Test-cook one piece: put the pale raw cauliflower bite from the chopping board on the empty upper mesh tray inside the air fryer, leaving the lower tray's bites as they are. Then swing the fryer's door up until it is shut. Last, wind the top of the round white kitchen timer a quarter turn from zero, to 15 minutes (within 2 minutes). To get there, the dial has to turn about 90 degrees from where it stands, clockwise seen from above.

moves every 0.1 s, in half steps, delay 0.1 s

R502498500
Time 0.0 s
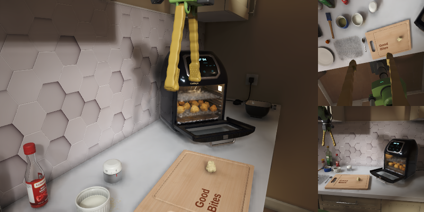C516 R516519357500600500552500585096e648422303

R502502498
R502512498e456518519
R502528498e458534517
R502542500e456544519
R502550498e454544519
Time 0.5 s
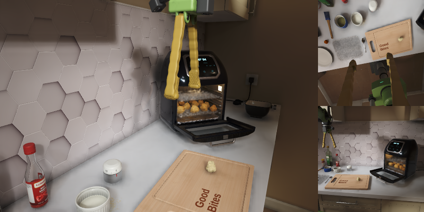C516 R516524357500600500553500585096e648425304

R504546498e456544519
R504542498e458544517
R502538500e458544517
R502540500e458544517
R502536498e458544517
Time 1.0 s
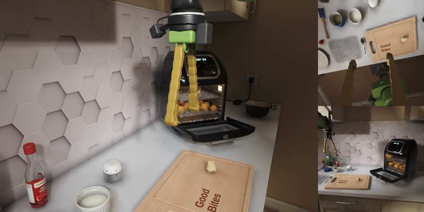C516 R516537357500600500553500585096e647436304

R504538498e460544516
R502538498e458544517
R502536500e460544516
R502524498e462544516
R502510498
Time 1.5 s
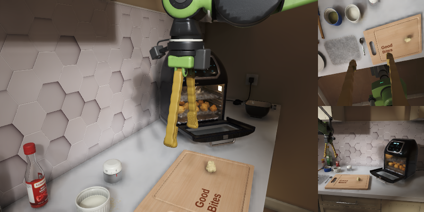C516 R516546357500600500553500585096e647447304

hold
hold
hold
hold
R511508511507506505472
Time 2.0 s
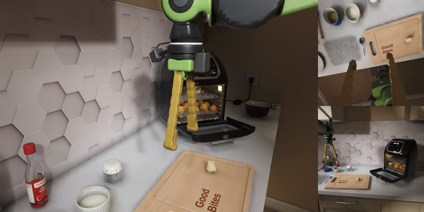C516 R516548357500600500553500585096e648450304

R521520526513514509500
R532530537519520512500
R533538545524524514500
R535540548526526515500
R537538548526524515500
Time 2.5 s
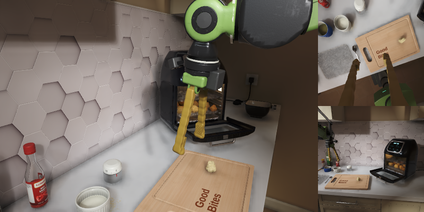C516 R521554364493599513564495577076e654450301

R537538546526524515500
R537538546526526515500
R535538548526526515500
R537536548526526515500
R537536548526526515500
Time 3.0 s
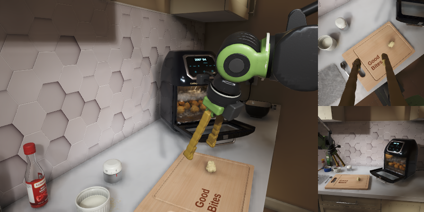C516 R531567379485591540582489556068e662451298

R537538546526526515500
R535538547526524513500
R537536546526524513500
R537536548526526515500
R539536548526526515500
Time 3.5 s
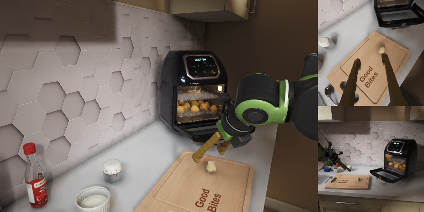C516 R541577392485576563594492533068e659451299

R539536546526526513500
R537534544524526514500
R528528535519520512500
R521520524513514507500
R513508511506508503500
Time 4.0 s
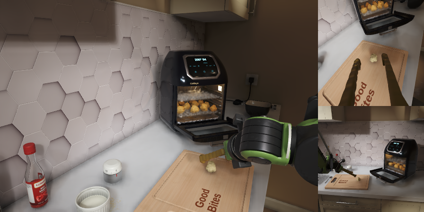C516 R550586403490560580599499512068e643450306

hold
hold
hold
hold
hold
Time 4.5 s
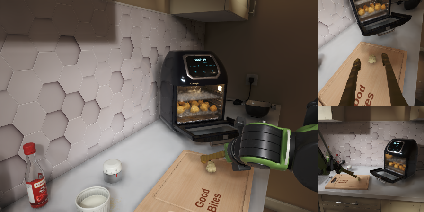C516 R551587404492558581600500510068e639451308

hold
R504496498
hold
hold
R500496500
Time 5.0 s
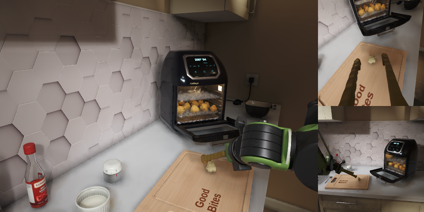C516 R551587404492559581600500510068e640451308

hold
R501508506
R502526518
R499542532
R499552542
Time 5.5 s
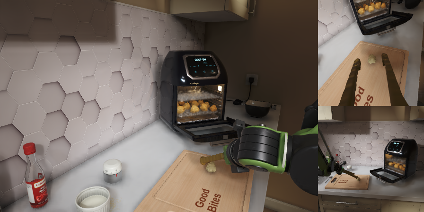C516 R551591407492558581599500510068e636451310

R498548540
R500536534
R500520520
hold
hold
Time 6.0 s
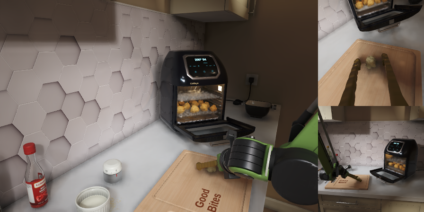C516 R550601416492558581599500510068e620455321

R504496498
hold
R502498500500500500460
hold
hold
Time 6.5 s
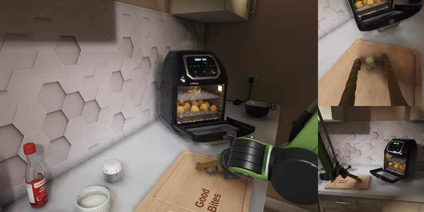C516 R550601416492559581600500510068e620455321

hold
hold
hold
hold
hold
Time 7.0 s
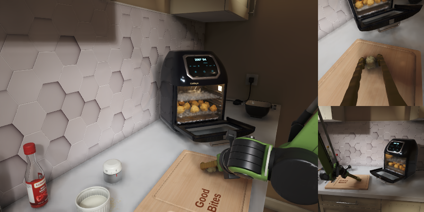C516 R550601416492559581600500510034e620455321

hold
hold
R502496498500500500496
hold
hold
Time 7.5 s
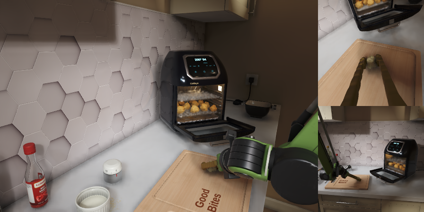C516 R550601415492559581600500510030e620455321

hold
hold
hold
R503474514502500500500
R505448530504498502500
R513428545506498501500
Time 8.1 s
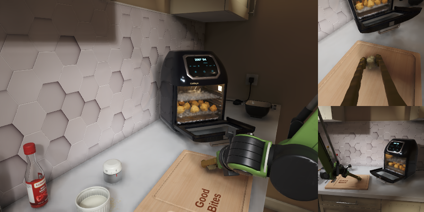C516 R550598417492558581599500510030e622455320

R516420559508496501500
R520422570510494503500
R522428578514492502500
R525440586516492502500
R528448592516492502500
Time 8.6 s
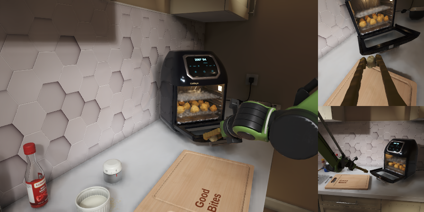C516 R554579435487552584599500515030e638451313

R530454595515492504500
R530458593515492504500
R530458595516492502500
R530458595516492502500
R530460595516492502500
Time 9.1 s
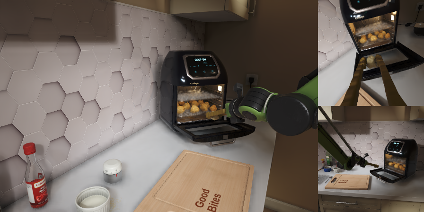C516 R561568460479541589597500523030e639451316

R529460598515492504500
R521464598512494503500
R513470599510494503500
R501478600508496501500
R494484597506498501500
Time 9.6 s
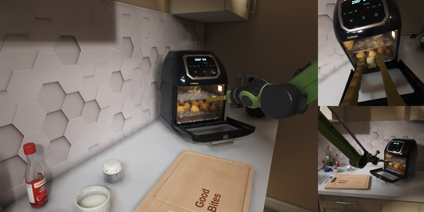C516 R566559486472531591596500529030e637453327

R490492577
R490494553
R495496525502500500500
R501498508
hold
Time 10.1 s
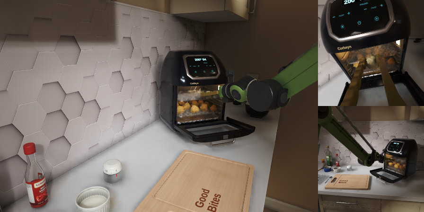C516 R563558501472529591595500530030e632457339

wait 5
R504498500
hold
hold
R495500525
R487502550
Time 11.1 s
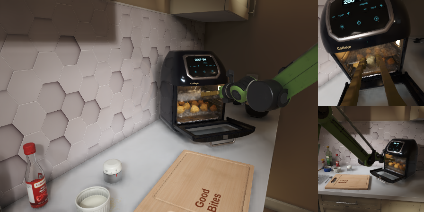C516 R563558501472529591595500530030e632457340

R479508569
R479506571
R479508571
R481510564
R487512546
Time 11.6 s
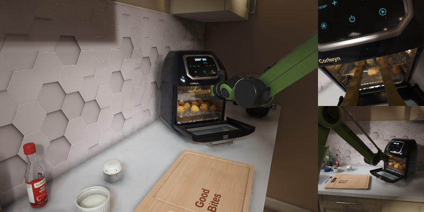C516 R558560518472529591595500530030e627463353

R493512529
R500506514
R502502504500500500517
hold
hold
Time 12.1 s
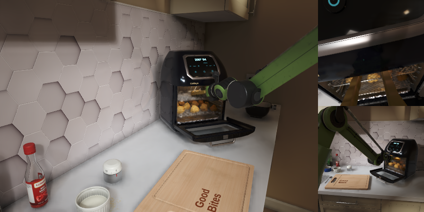C516 R556562526472529591595500530030e624466359

hold
hold
hold
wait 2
R511494471
R520490440
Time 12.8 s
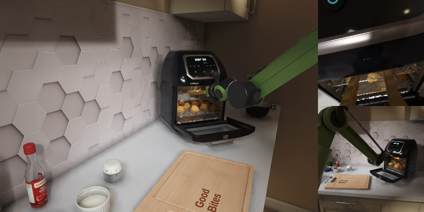C516 R556563526472529591595500530047e624466359

R529486412
R532490404500498498460
R533498400501494488460
R532504404504490477460
R528512421505486469500
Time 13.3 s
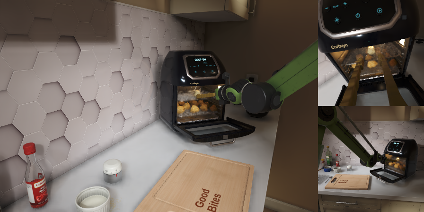C516 R562561504471529591595496532046e630459344

R525514429504484465460
R525514433506484465500
R523514433506484465500
R525516433504484465500
R525516433504484465500
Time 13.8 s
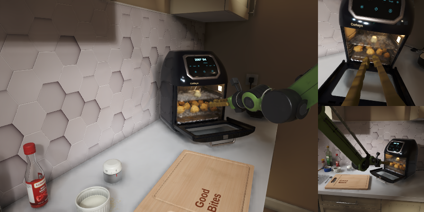C516 R568565484468533589584466543005e636454331

R523516435506484465500
R523516435506484465500
R521520437504484465500
R520524444504484465500
R517528452506484465500
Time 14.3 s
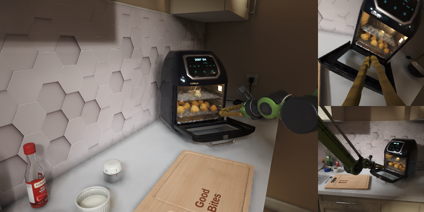C516 R574570467467539586562440551000e641452321

R518534458506484465500
R514540464504484465500
R513546472504486465500
R510550477504486463500
R510552479504484463500
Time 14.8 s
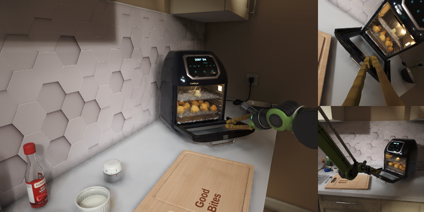C516 R577580456469544584532422553000e641452321

R510550479504484465500
R508552481505484467500
R504552498505486467500
R498552516503488472500
R493546529502490478500
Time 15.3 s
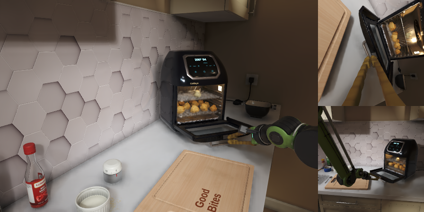C516 R578595452472549583498414551000e634455332

R493536529500492484500
R496520521501496492500
hold
hold
hold
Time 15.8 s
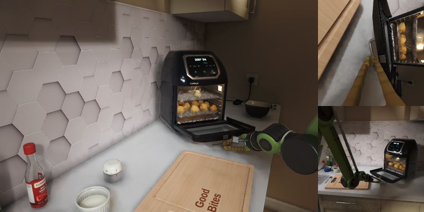C516 R577603457474551582485414548000e628459344

R501500508
R501502514
R500498516
R499492512
R501482506
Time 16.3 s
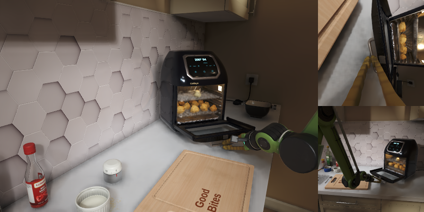C516 R576603460474551582485414549000e628460345

R502476502500500500526
R502470502502500500500
R502468500504500502500
R502468500506500501500
R502470500508500503500
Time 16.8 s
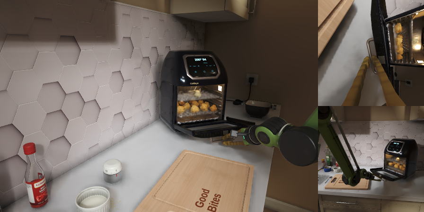C516 R576598460474550582485413548008e630457339

R502472502508500503500
R500472504508500503500
R499474512508500503500
R496474523508500501500
R493472529
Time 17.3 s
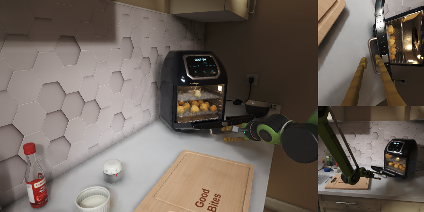C516 R576591462473544586487410542026e632456336

R493470529
R496480519
hold
hold
R502496502500500502482
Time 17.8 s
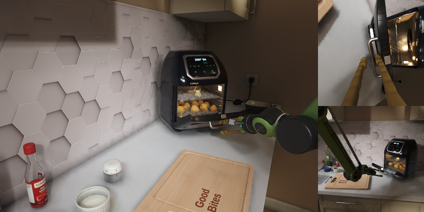C516 R574586467473542587487409540026e633456335

hold
hold
hold
hold
hold
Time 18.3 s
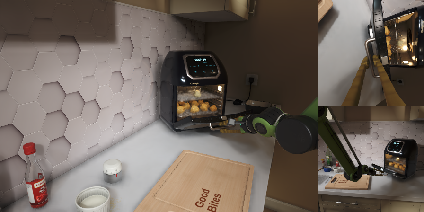C516 R574586467473542587488409540007e633456335

hold
hold
R501480508
R498460514502500500500
R495442527504500502500
R492430537
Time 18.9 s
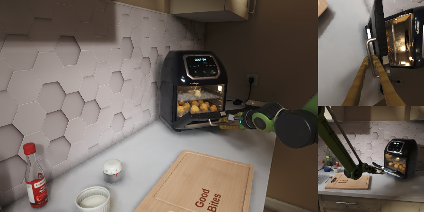C516 R573581469473542587487409540006e634455332

R489424547504500502500
R486426556506500501500
R484434560506500503500
R485442562506500503500
R486454558
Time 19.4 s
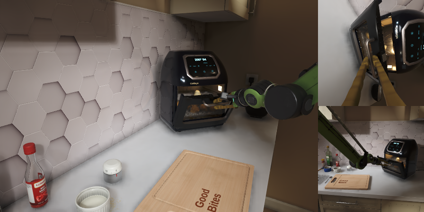C516 R569563483472538588488408537006e638453326

R487464552504500502500
R491474543504500502500
R492480537504500502500
R495486529504500502500
R496488523
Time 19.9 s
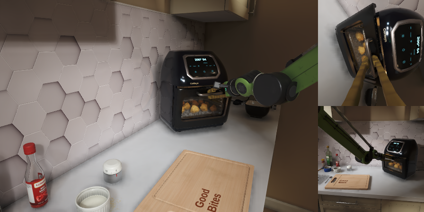C516 R565556495472536589489407534006e636454331

R498492516
R500492514
R499494510502500502500
R501496508502500502513
hold
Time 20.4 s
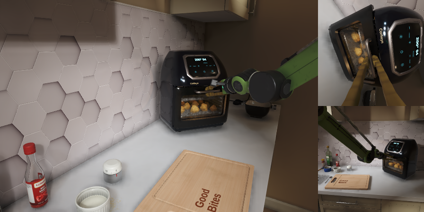C516 R564554499471534590490406533006e635455334

R504498500
hold
R504498498500500500500
R502498500
hold
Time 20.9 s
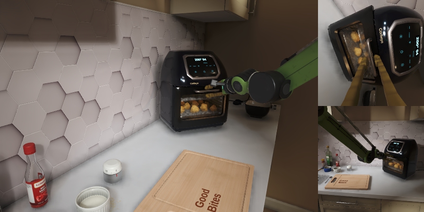C516 R564554500471534590490406532019e635455335

hold
hold
R511488473
R516478444498500500540
R501480419494500499540
R475496416485500496540
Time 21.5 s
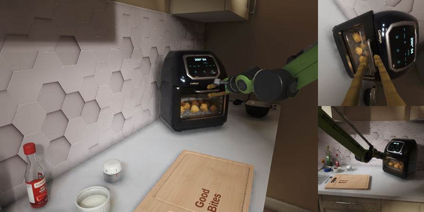C516 R565552494471535589490406533019e637454329

R443512422477502494540
R426522428473502493540
R415530437471500491540
R415530435471500491538
R417530435471500493500
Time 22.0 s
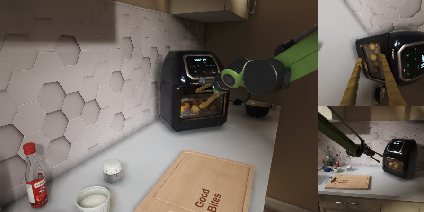C516 R548557473476555580484417553056e638452320

R415530435471500493500
R415530435469500493500
R414530433469500493500
R414530433469500493500
R414530433469500493500
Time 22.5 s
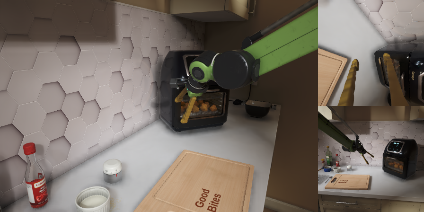C516 R525565455482576563480435573080e630453323

R417528435471502493500
R415530435471502493500
R414530433469500493500
R417528435469500493500
R417528435469500493500
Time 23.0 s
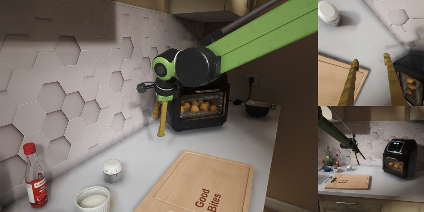C516 R502574438489591541477458588080e616458329

R416528433469500493500
R416528433469502493500
R417526435471502493500
R417526435471500493500
R421526436471500495500
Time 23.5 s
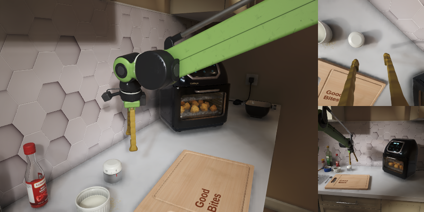C516 R479582420496599516476484596080e598466336

R436520449475502497500
R456514463484502498500
R478506480492500499500
R493500493496500500500
hold
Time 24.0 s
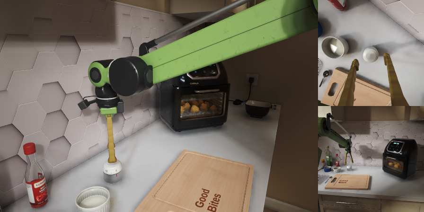C516 R466587410500600501477499597080e585475340

hold
hold
hold
R500496500
hold
hold
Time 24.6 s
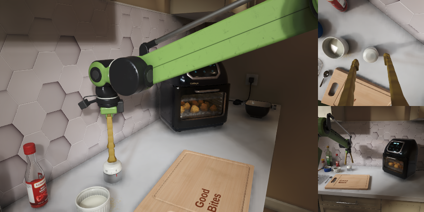C516 R466586410500600500477500597080e585475341

hold
R502514500
R502530498
R500542498
R502544498
R502538498
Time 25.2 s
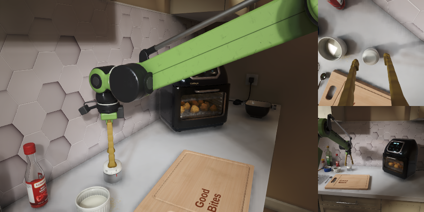C516 R465592410500600500477500597080e583477342

R502528498
R502514498
hold
hold
hold
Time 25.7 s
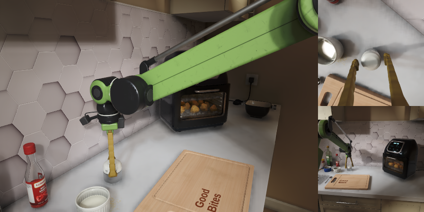C516 R466599410500600500477500597080e581479343

R500496500500500500475
hold
hold
hold
hold
hold
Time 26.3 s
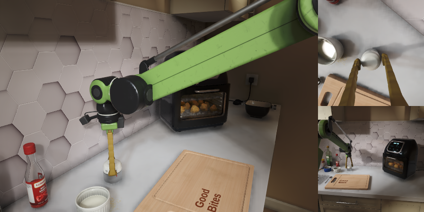C516 R465599410500600500477500597068e581479343

hold
hold
R502502498
R502508498500500500490
R502512500500508500500
R502512500500524500500
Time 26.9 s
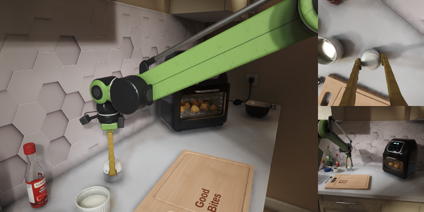C516 R465599410500600500478500597061e581479343

R502512500500544500500
R502512500500564500500
R502512498500578500500
R502512498500586500500
R500512498500590500500
